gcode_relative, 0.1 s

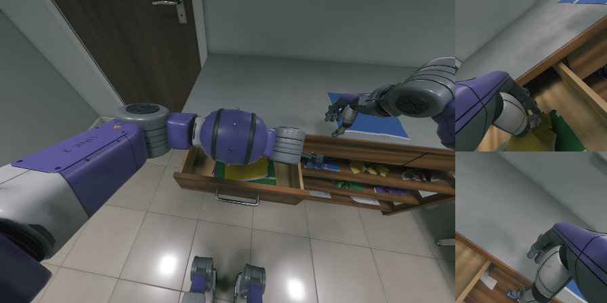R 548 -266 883, 0 0 -100, 100 2 0, 50, tips 14 14 124, 21 79 125, 4 79 125, -13 80 122. L 493 -101 776, 3 0 -100, -100 1 -3, 0, tips 21 -44 122, 25 -59 126, 5 -56 126, -13 -50 122. Base. Head 8 56. Camera 177 10 1226, 55 8 -83, 14 -99 0

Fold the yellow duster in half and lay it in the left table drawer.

T1 G91 G1 X0.0 Y0.0 Z0.0 A0.0 B0.0 C0.0 S49.7
T2 G91 G1 X-0.9 Y2.9 Z9.9
